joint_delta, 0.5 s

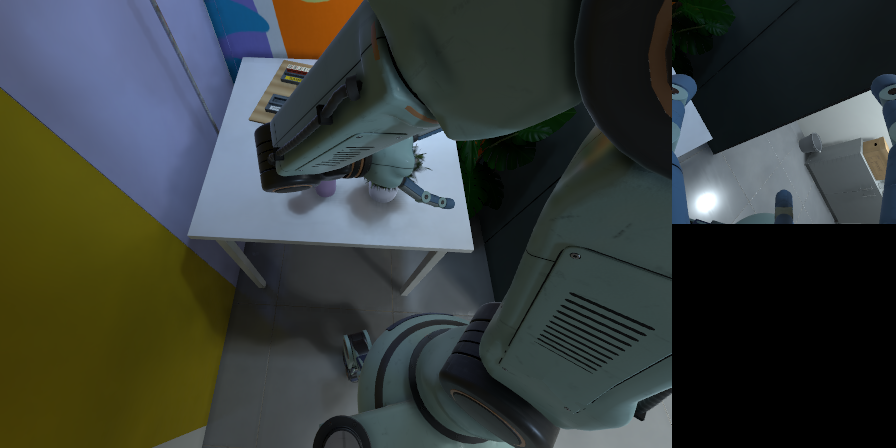R joints -37 8 132 -57 95 -143, 296 -33 1189, 11 -95 -30, -90 -22 38, 142, tips 0 -82 147, 71 41 147, -71 41 147. Torso joints 313. Base. Head -12 63. Camera 30 197 1545, 44 -9 -89, -21 -98 0

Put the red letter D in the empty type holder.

R502503497498499498500 B558520472
